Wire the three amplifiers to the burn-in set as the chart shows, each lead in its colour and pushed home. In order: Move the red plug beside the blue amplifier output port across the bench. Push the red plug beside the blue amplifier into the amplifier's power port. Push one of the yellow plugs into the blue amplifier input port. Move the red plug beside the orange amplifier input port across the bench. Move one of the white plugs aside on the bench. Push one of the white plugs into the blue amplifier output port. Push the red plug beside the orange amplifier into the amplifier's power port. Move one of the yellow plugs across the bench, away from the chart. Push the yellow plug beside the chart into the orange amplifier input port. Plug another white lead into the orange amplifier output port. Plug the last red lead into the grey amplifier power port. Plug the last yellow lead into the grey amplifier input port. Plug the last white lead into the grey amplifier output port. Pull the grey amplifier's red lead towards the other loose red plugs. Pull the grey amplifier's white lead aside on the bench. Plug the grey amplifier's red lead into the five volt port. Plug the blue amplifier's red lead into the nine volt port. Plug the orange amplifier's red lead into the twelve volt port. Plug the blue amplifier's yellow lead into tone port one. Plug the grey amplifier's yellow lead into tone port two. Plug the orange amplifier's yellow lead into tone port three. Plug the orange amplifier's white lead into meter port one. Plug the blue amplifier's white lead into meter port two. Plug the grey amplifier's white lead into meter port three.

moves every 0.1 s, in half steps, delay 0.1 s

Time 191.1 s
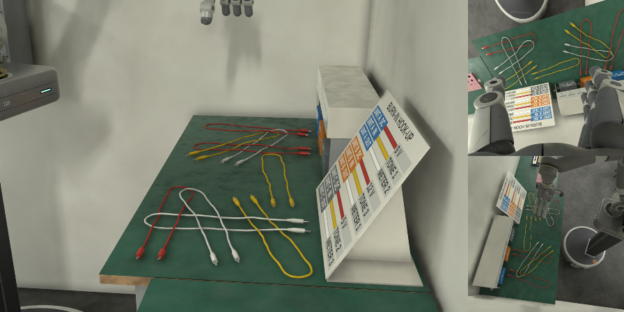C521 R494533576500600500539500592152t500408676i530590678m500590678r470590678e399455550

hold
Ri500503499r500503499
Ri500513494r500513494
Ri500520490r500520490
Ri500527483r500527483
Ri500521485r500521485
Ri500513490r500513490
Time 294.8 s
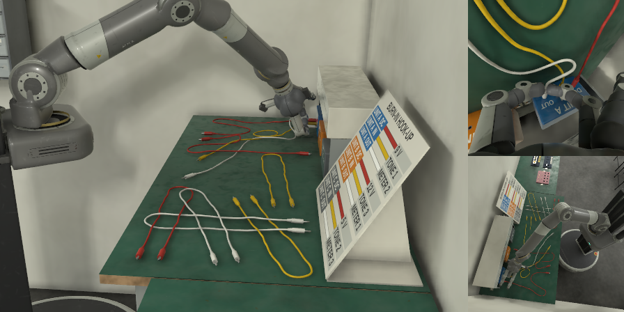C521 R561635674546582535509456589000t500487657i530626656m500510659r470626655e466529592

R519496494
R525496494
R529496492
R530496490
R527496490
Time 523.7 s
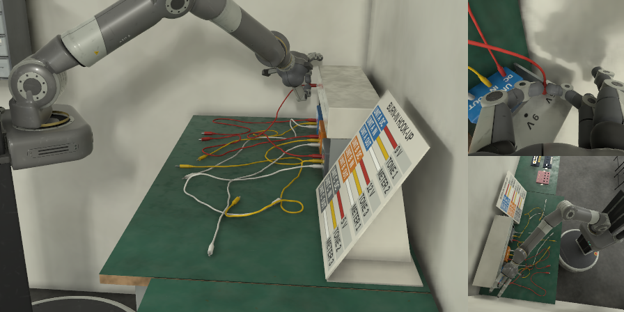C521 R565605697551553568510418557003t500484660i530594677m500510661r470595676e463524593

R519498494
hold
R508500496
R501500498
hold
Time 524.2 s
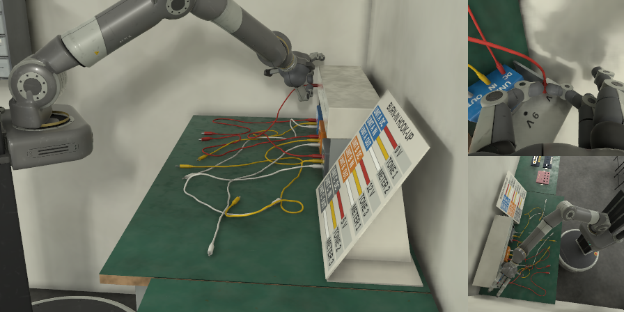C521 R566605697551553567510418557003t500484660i530594677m500510661r470595676e463524593

R501500498
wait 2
Rt500510494m500485492
Rt500499500m500499500
Rt500498500m500501500
Rt500497500m500503500
Rt500496500m500505500
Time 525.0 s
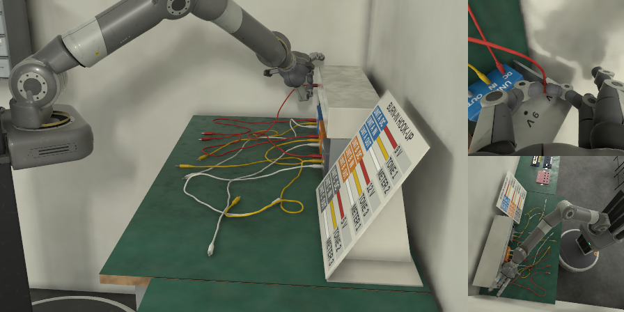C521 R566605697552553567510418557004t500483660i530594677m500510661r470595676e463524592

Rt500494500i500509496m500508500r500509496
Rt500497499i500517491m500506499r500519490
Rt500500498i500522486r500520488
Ri500519487r500516489
Ri500513490r500512491
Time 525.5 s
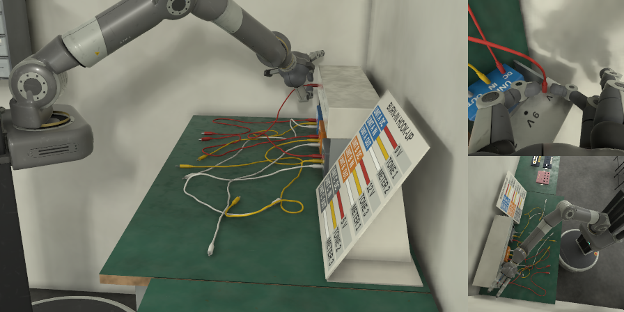C521 R566605697552553567510418557016t500478659i530610668m500518660r470611668e463524592

Ri500507494r500508493
Ri500503497r500505496
R494498498i500505496
R482494494i500503497
R467490490i500504497
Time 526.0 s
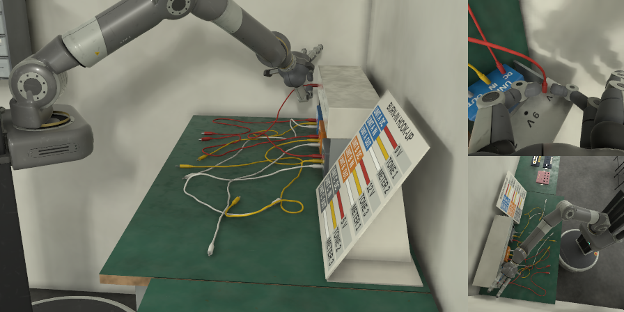C521 R566605697552553567510418557016t500479658i530621660m500518660r470624657e463524592

R452488491499500502500
R435486496492500501500i500501499
R421486505483498502500
R421488508481500506500i500501499
R440490503484506505500
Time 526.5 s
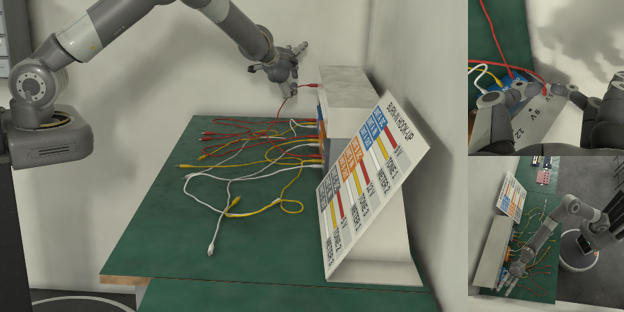C521 R551601695551557564510422562016t500479658i530623659m500518660r470624657e455513589

R457494498486510505500i500503497
R462496497488510503500
R461496498488510503500
R468500496489514504500e431478568
R479502494492518501500e441486561
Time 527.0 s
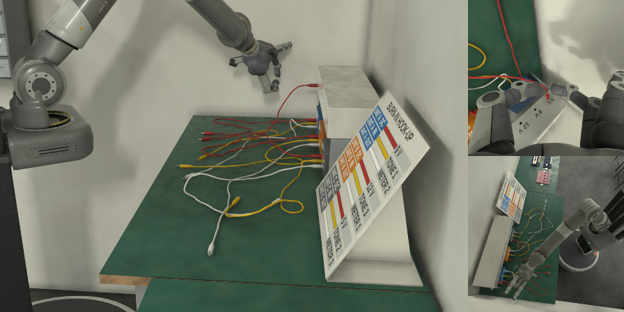C521 R537600695553566552518431570016t500479658i530622659m500518660r470624657e435500608

R486508489494520501500e443494565
R484508491496520502500e441500568
R484508491493520502500e440504570
R487508490493520502500e441510571
R486508492496522502500
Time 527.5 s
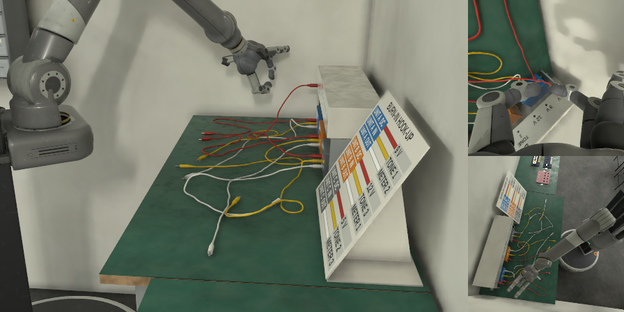C521 R532602692560570539532435569016t500479658i530622659m500518660r470624657e421498623

R485508494496522502500
R485508494493524502500
R485510494493524502500e435538576
R484508495493524502500e443538562
R483508490495528504500e443548565
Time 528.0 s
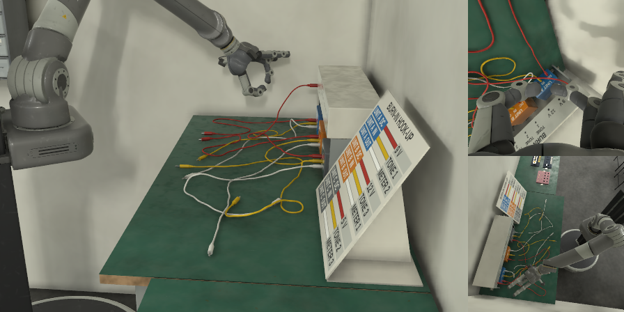C521 R528604689564573523548438563016t500479658i530622659m500518660r470624657e404504642

R474516488492542507500e435568579
R464522485490556510500e437590587
R462522484490562513500e451602581
R463524482492564514500
R463526482494564515500
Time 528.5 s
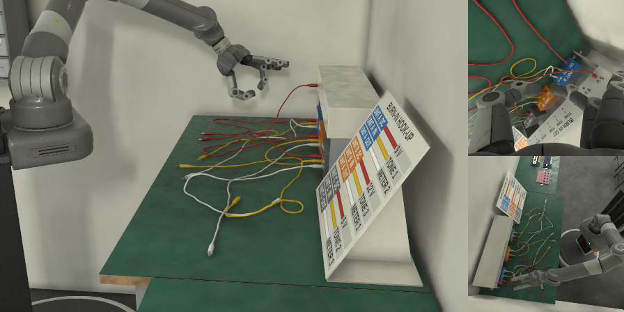C521 R520609684561579491575447539016t500479658i530622659m500518660r470624657e389523661

R462526484495564516500
R463526482497564518500
R466528482498562519500
R468528483500562517500
R468528483502564517500
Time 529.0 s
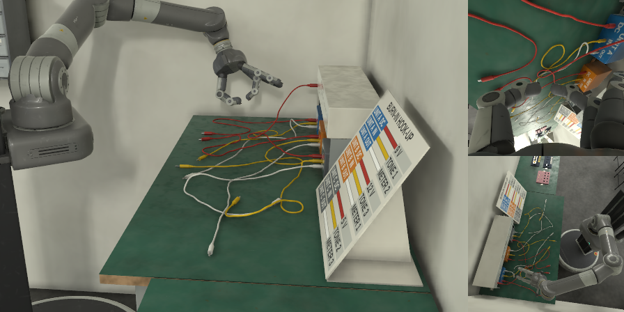C521 R509615679533585460591459488016t500479658i530622659m500518660r470624657e396541670

R468528486505564516500
R468526489505562516500
R467526490505562516500
R469528492507564518500e562526484
R469528492508564516500
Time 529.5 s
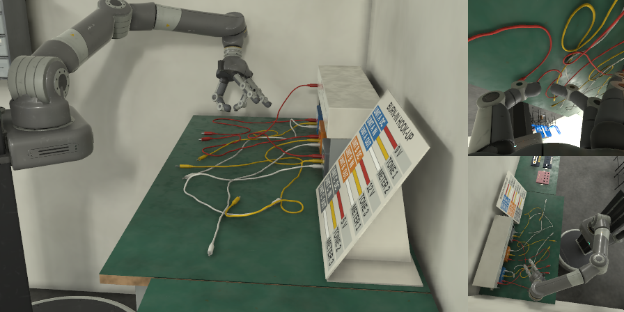C521 R499622675495589455571471436016t500479658i530622659m500518660r470624657e413548668

R469526492509564514500
R467526490510562513500
R469526492512560511500
R472522494511552508500
R478516493510544507500
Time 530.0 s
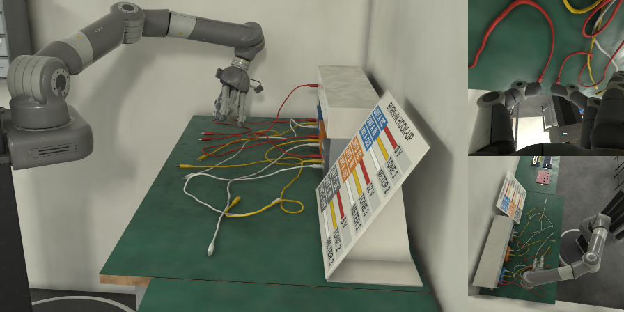C521 R490629674463590476523484404016t500479658i530622659m500518660r470624657e421551665

R482512494508534506500e498506503
R486510495506526505500
R490508497503516502500
R494504498502508501500
hold
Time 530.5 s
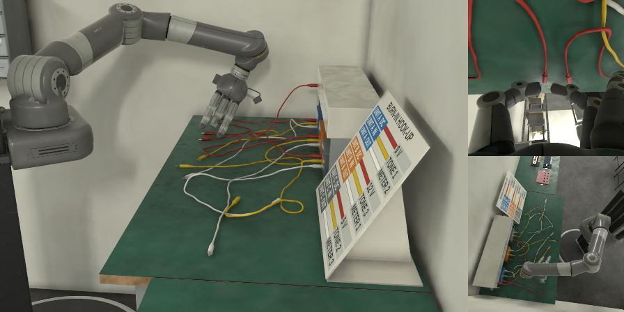C521 R485632673454589495494491401016t500479658i530622659m500518660r470624657e420551666

hold
R500500500500500500500
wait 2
R500506500
R498514499500498500500
R498522499
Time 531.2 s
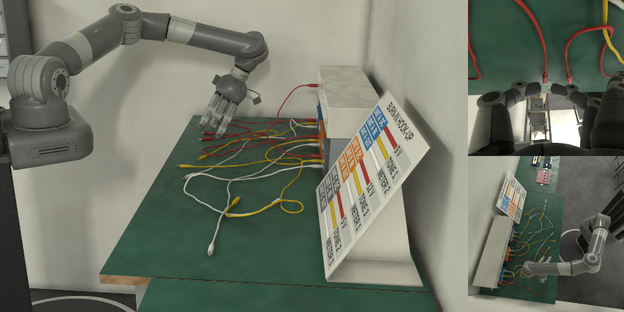C521 R485633673454589495493491401016t500479658i530622659m500518660r470624657e420552666

R498526499
R501524498
R500518500
R500512500
hold
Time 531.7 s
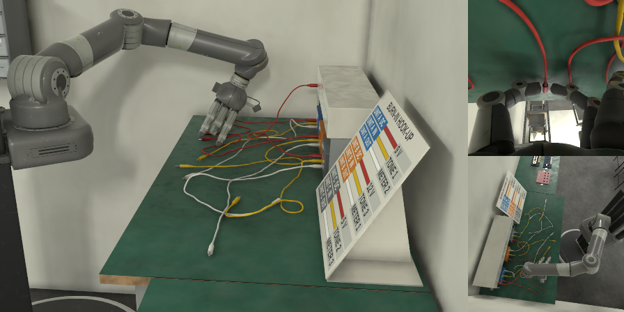C521 R485639672454589495493491401016t500479658i530622659m500518660r470624657e421556667

R501504498
hold
Rt500500501
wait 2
Rt500504501i500503498m500495500
hold
Rm500495500
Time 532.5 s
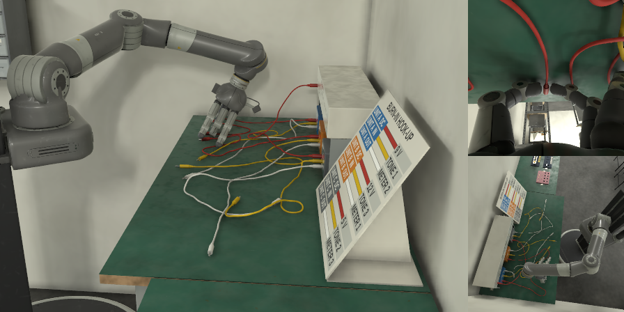C521 R484640673454589495493492401012t500481658i530623658m500516660r470624657e420556667

Rt500504500m500495500
Rt500504500m500495500
Rm500495500
Rt500499500m500499499
Rt500505496i500497503m500489493r500498502
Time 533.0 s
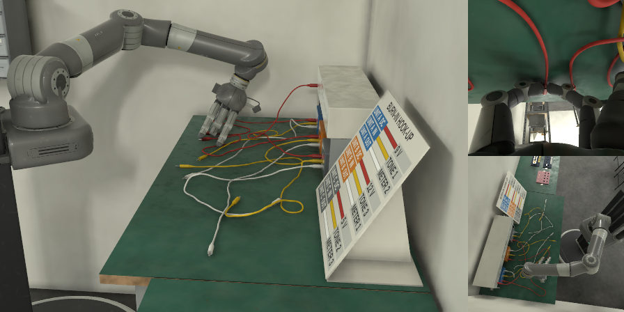C521 R485639673454589495493491401004t500484658i530625657m500511661r470624657e421556667

Rt500511493i500493506m500480487r500495505
Rt500516490i500493506m500475482r500492507
R500502497i500492506r500492507
R501498498t500517489i500492506m500474481r500492506
R506492499i500492506r500492506
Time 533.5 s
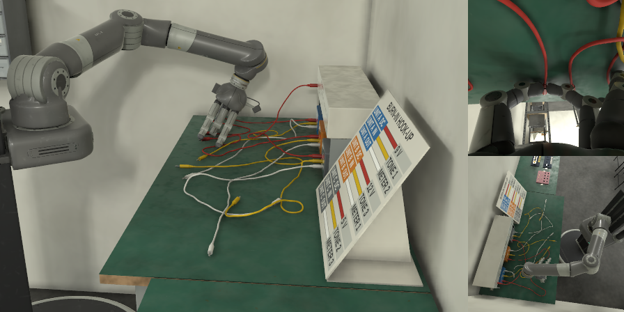C521 R485639672454589495493491401004t500484658i530619662m500511660r470616665e420556667

R511486498i500492506r500493505
R512482497t500518489i500492505m500473481r500494504
R511480498t500516490i500492505m500475483r500497502
R510482500t500513492i500492505m500480487r500497502
R507486500t500510494i500492505m500485491r500496503
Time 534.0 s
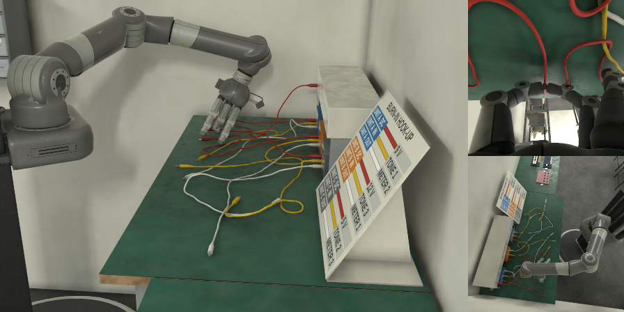C521 R487635672454589495493491401003t500484659i530607670m500510661r470607671e423554665

R503490500t500509495i500492505m500486492r500498501
Ri500493503r500501499
Ri500496502
hold
Ri500497501
Ri500498500r500506496
hold
R502498501500496500500
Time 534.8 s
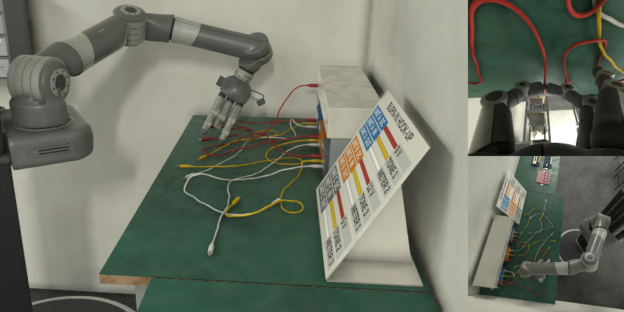C521 R488634672454589495493491401003t500484659i530594676m500510661r470602674e424552665

R500494503498488499500
R501490506496480499500
R501484508496472499500
R503480512494462498500
R503476512492452497500t500510494m500485491e489496504
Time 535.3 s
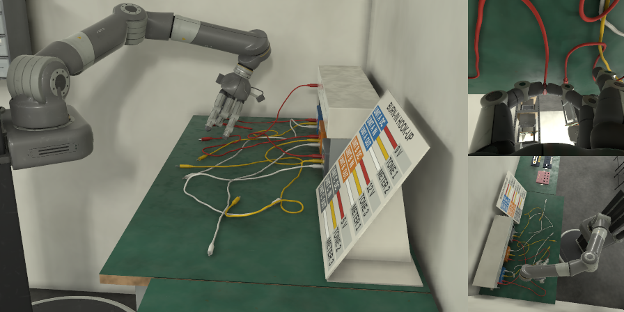C521 R488631673456589486508489401003t500484659i530595676m500510661r470603673e424551664

R502474511492446497500
R503472510492440494500t500512493m500482489
R504468508493438492500t500513492m500480487
R506468505493438492500t500515490m500478485
R510470500492438491500t500516489m500475483
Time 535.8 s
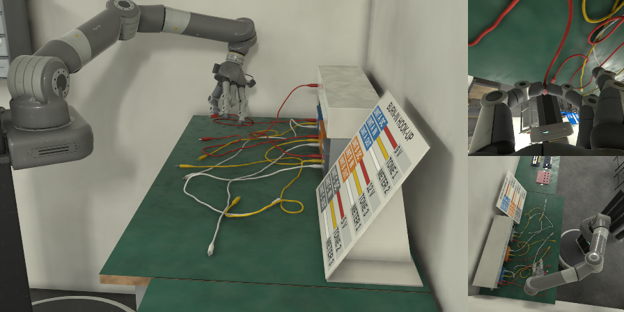C521 R490624675475589461557481420003t500484659i530595676m500510661r470603673e417547666

R512470497493438490500t500518488m500473481e431478515
R516468495496436489500e426474512
R524468495496436489500
R528468493497438488500
R532468494500438487500
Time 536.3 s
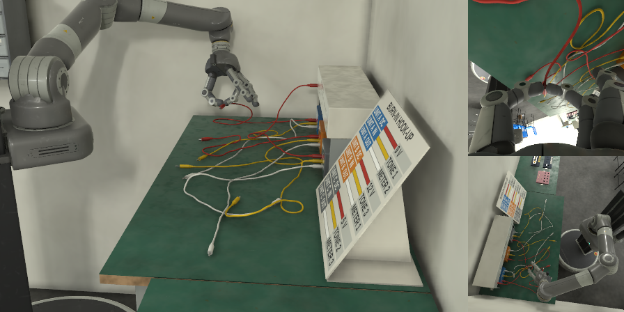C521 R495615674510587451590471468003t500484659i530595676m500510661r470603673e399540669

R535468496500438487500
R540468500501438488500
R545468504504436488500
R546468505505438486500
R547468508507438488500
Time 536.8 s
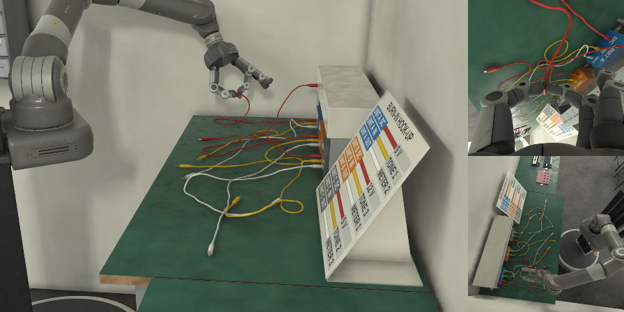C521 R507606675544584469589462524003t500484659i530595676m500510661r470603673e386524662

R548470513507438490500
R550470513509438492500
R549472514510440493500e559422412
R544472515510446493500e563438413
R536476515509456494500e562454421
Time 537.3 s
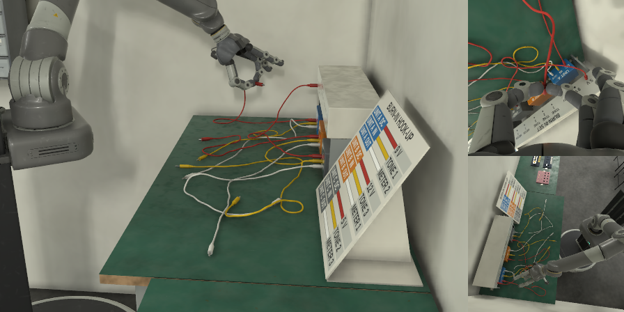C521 R521598680559581506557453567003t500484659i530595676m500510661r470603673e395503644

R533478512510462497500e561466429
R532480511510464497500e562474431
R533478510510466497500e562482434
R537478508511468498500e562490441
R541478508511468498500e562500451
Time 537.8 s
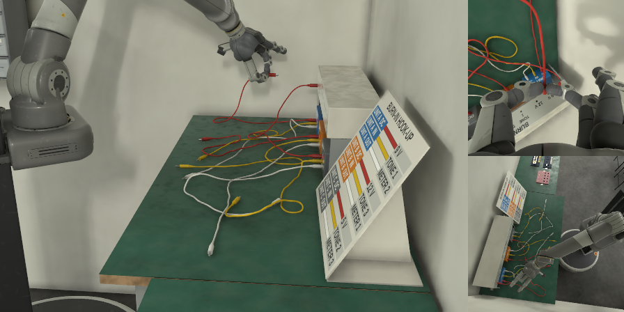C521 R530592685555577533527446580003t500484659i530595676m500510661r470603673e411495626

R555476504516474499500e564508458
R579470495524488498500e571516459
R590484487530496497500e580526457
R578522486530500497500
R558554489525500496500
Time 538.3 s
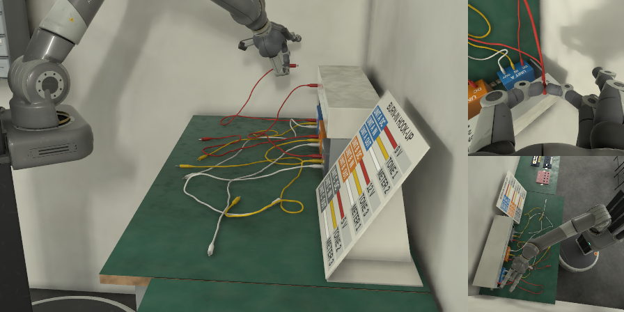C521 R547586686549568554511434574003t500484659i530595676m500510661r470603673e429499615

R539568492518500496500
R523566492511502498500
R512554494
R507540498t500518487i500499501m500476483
R503524500503500500500t500515490i500497502m500481488r500503498
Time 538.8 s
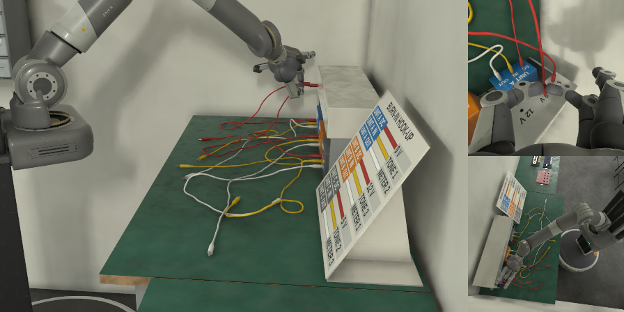C521 R557602684550560563510424565003t500484660i530595676m500510661r470603673e445508608

R501512498t500511492i500495502m500486492r500502499
Rt500510493i500497501m500488493r500503498
Ri500500499r500504497
Ri500502499
hold
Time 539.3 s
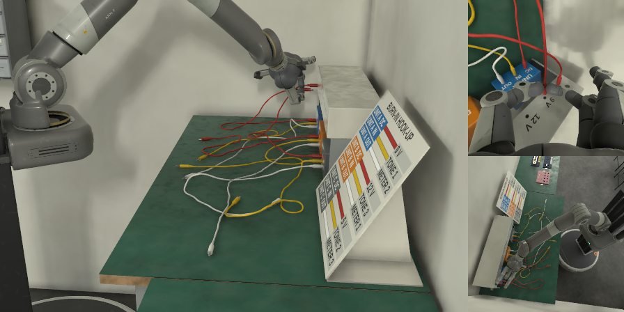C521 R557605684550559563510424564003t500484659i530591677m500510661r470603674e447509608

hold
Ri500502500r500507496
hold
hold
R504498498
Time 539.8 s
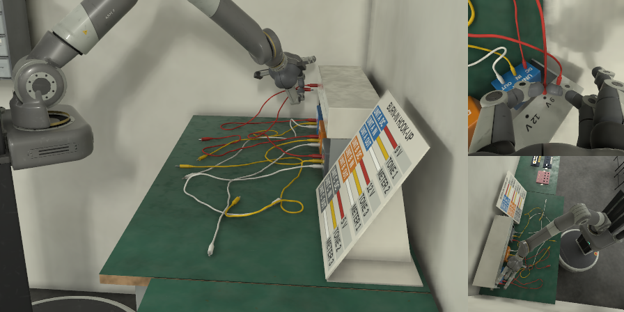C521 R557605684550559563510424564003t500484659i530595676m500510661r470605672e447509608

R508498496
R508498496
R510498497
R508498499
R508500499
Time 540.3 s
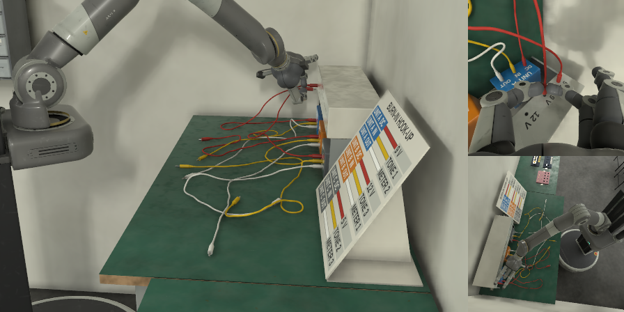C521 R560605683550559563510424564003t500484659i530595677m500510661r470607671e448510608

R508500499
R507500500
R504502501
R504502501
R506500499
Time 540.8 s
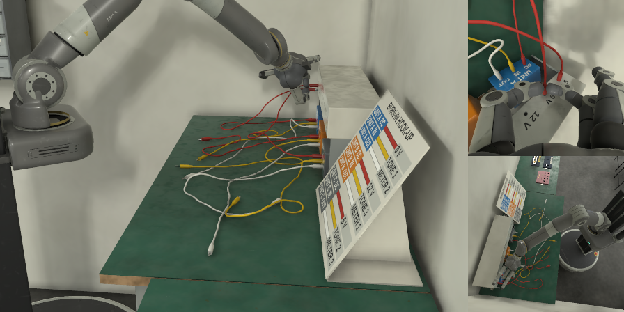C521 R561605683550559563510424564003t500484659i530595677m500510661r470607671e449511608

R507500498
R507500498t500510493m500486491
R507498498t500512492m500483490
R507498498t500514491m500481488
R507500498t500515490m500478486
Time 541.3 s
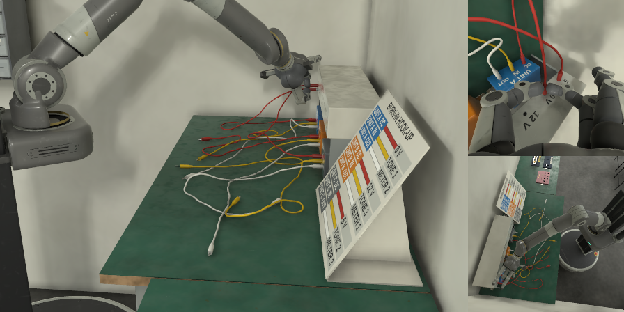C521 R562605684550559563510424564003t500484659i530595677m500510661r470607671e449512609

R507500498t500517488m500476483
Rt500518487m500473481
R507498498
hold
hold
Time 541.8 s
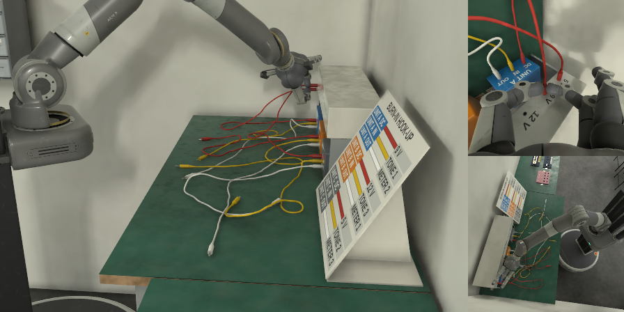C521 R562605684550559563510424564003t500484659i530595677m500511661r470607671e449512609

R511498496
R515498494
R518498493
R520498493
R523498492
R522500494
